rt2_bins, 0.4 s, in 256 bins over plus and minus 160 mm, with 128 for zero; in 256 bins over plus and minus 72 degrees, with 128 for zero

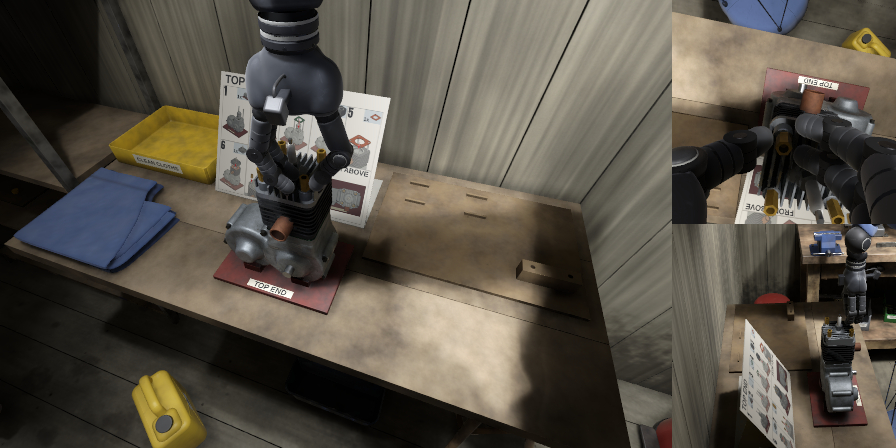R 486 141 303, 0 1 -100, 0 100 1, 18, tips 0 -21 176, 15 19 178, -15 20 178. Base. Camera 133 15 606, 66 15 -74, 21 -98 0

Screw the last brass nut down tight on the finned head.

0 130 124 128 128 127 201 225 128 128 128 128 128 128 128 128 128 128 128 128
